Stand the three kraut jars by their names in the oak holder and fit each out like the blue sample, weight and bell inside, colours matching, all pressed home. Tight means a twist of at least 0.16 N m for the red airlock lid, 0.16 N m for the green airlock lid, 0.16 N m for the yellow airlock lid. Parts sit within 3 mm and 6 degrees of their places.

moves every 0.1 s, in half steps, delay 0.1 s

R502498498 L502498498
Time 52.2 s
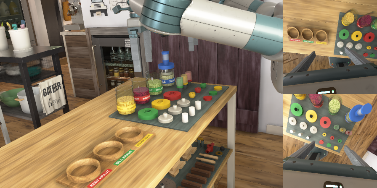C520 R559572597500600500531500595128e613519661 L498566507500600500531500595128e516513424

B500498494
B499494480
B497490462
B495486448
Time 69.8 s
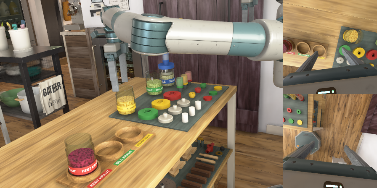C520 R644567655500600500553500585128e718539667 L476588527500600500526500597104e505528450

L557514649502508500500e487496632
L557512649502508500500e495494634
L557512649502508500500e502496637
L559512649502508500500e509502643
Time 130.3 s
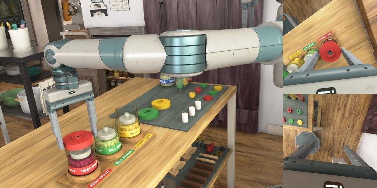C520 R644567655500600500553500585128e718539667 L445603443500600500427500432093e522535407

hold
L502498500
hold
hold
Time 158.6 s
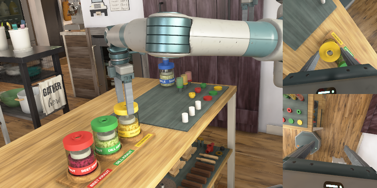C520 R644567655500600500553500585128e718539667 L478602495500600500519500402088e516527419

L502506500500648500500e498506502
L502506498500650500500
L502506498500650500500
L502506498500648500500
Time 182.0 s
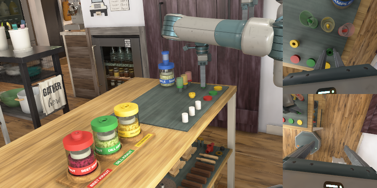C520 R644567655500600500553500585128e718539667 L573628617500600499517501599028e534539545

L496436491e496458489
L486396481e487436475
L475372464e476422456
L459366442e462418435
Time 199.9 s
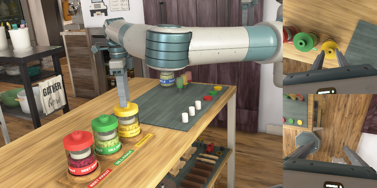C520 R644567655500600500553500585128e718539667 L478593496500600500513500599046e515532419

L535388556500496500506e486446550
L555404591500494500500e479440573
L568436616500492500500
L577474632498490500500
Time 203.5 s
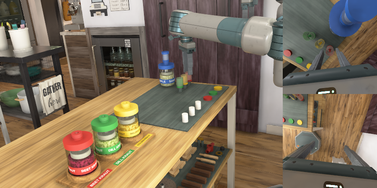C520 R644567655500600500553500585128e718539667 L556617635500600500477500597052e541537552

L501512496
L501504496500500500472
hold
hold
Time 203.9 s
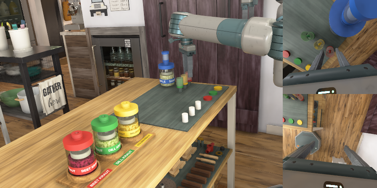C520 R644567655500600500553500585128e718539667 L556618635500600500477500597035e541538552

L500498498
L500482498
L500450498
L500410498
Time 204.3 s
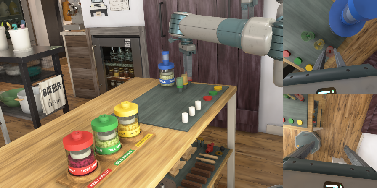C520 R644567655500600500553500585128e718539667 L556616635500600500477500597034e542537552

L501372496
L495352485
L484346468
L466366438
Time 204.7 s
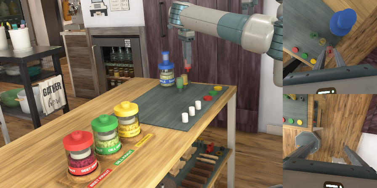C520 R644567655500600500553500585128e718539667 L555593634500600500477500597034e541524549

L446402403e437432411
L430440375
L421470359
L418486354
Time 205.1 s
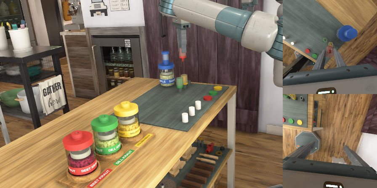C520 R644567655500600500553500585128e718539667 L545580616500600501477499597034e528514531

L418494352
L418494352
L416494352e437498360
L416496352e446500356
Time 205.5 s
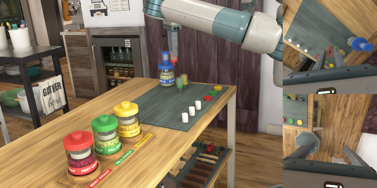C520 R644567655500600500553500585128e718539667 L531579592500600501477499597034e515513507

L417496350e454504356
L418496352e462510355
L418496352e471514355
L418496352e480516357
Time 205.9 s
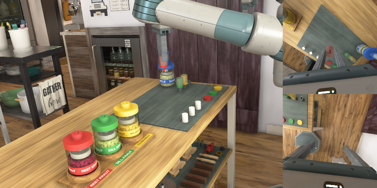C520 R644567655500600500553500585128e718539667 L517578567500600501477499597034e508513482

L418494352e488518359
L418494352e496522362
L416494354e503522366
L416494354e510522371
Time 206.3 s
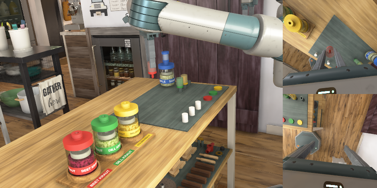C520 R644567655500600500553500585128e718539667 L502578542500600500477500597034e506517457

L416494354e517522377
L418494354
L418494354
L418494354
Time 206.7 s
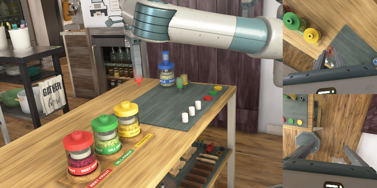C520 R644567655500600500553500585128e718539667 L488577518501600500477500597034e510521436

L418494354e529524410
L418494354e531520417
L418494354e532518425
L418494354
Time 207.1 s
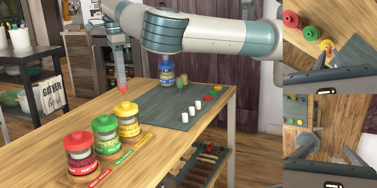C520 R644567655500600500553500585128e718539667 L474576494501600500477500597034e515525421

L420494355
L418494354
L418494354
L418496354
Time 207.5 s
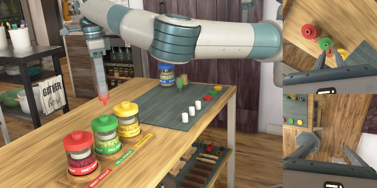C520 R644567655500600500553500585128e718539667 L460575469501600501477500597034e519529412

L419500357e509502486
L428514373
L443530400
L462534435
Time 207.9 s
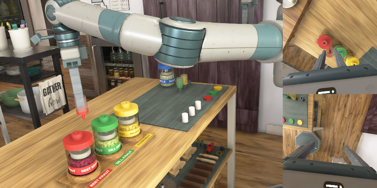C520 R644567655500600500553500585128e718539667 L447577447501600501477499597034e521530410

L481524465
hold
hold
L502498500
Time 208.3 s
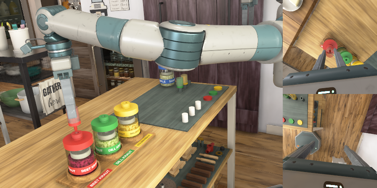C520 R644567655500600500553500585128e718539667 L444581443500600500477500597034e521531410

hold
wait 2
L504498503
hold
hold
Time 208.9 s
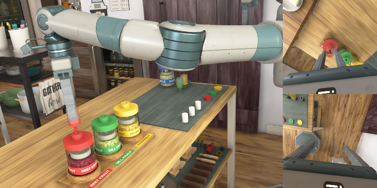C520 R644567655500600500553500585128e718539667 L444581443500600500477500597034e521531410

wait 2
L502502500
L502508500
L502518500
L502524500
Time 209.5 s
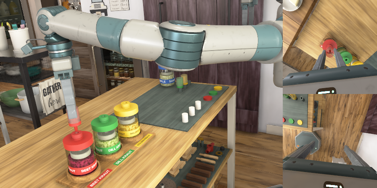C520 R644567655500600500553500585128e718539667 L445582443500600500477500597034e521532409

L502528498
L502530498
L502532498
L500530498502500500500
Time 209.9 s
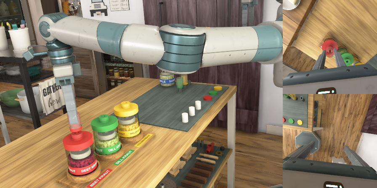C520 R644567655500600500553500585128e718539667 L445587443500600500477501597034e521534409

L501526496
L499528496
L499532496
L499534496
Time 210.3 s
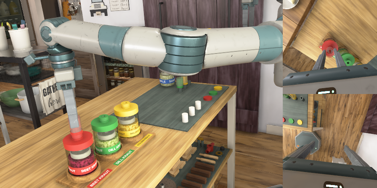C520 R644567655500600500553500585128e718539667 L445588443500600500477500597034e521534409

hold
L499532496
L501520496
L502508498
L502504498
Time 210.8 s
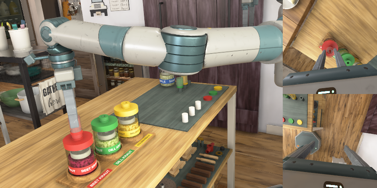C520 R644567655500600500553500585128e718539667 L444588443500600500477500597034e521534409

hold
hold
L502504500
hold
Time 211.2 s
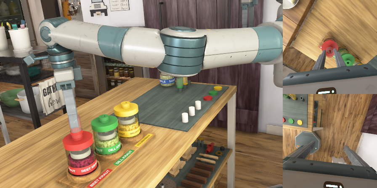C520 R644567655500600500553500585128e718539667 L444588443500600500477500597034e521534408

hold
L502500500
L502498500500500500515
hold
hold
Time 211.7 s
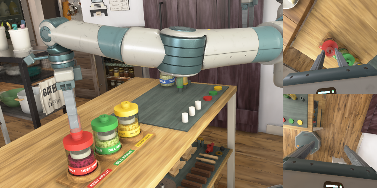C520 R644567655500600500553500585128e718539667 L444588443500600500477500597049e521534408

hold
L502490498
L502466498
L504436503
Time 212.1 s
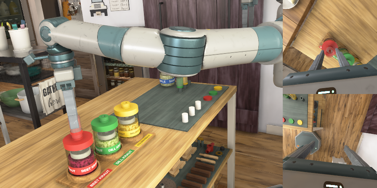C520 R644567655500600500553500585128e718539667 L444587443500600500477500597049e521534408

L511400517e494458521
L522384533500500500503
L543404568
L561442600
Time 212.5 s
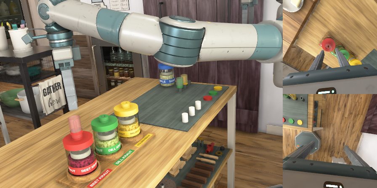C520 R644567655500600500553500585128e718539667 L447570448500600500477500597052e520527411

L575486622
L577512630e490496516
L580530635e487498522
L580534635e481496533
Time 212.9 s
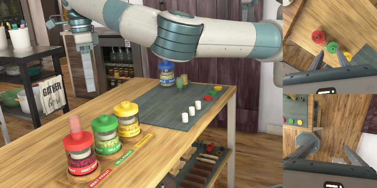C520 R644567655500600500553500585128e718539667 L459570469499600499477500597052e519526414

L582536635e477498540
L582536635e473496550
L582538637e469496561
L582538635e467496569
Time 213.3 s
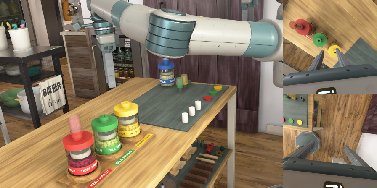C520 R644567655500600500553500585128e718539667 L473576492499600499477501597052e515525421

L582538635e468492577
L582536635
L580536635
L581536633
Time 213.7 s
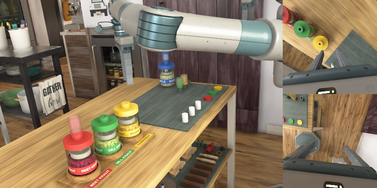C520 R644567655500600500553500585128e718539667 L486582516499600499477501597052e510524435

L581536633e472494608
L581534633e476492618
L581534633e481494623
L579534633e486500630
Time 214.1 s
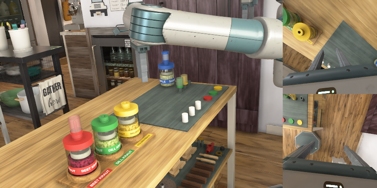C520 R644567655500600500553500585128e718539667 L499588538500600499477501597052e505522454

L579534633e491504633
L579534633e498506638
L579534633e505508642
L579534631
